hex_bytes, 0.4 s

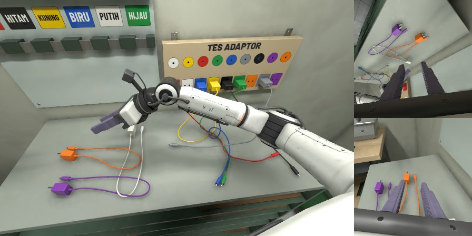R -246 351 343, -86 51 1, 13 19 97, 40. L -445 239 166, 39 73 56, -81 -2 58, 40. Base. Head -22 43. Camera 500, 0 68 73, 100 0 0

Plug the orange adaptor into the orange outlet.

9356C4CF077268C61DB09800800800800800800AF2800800800800800
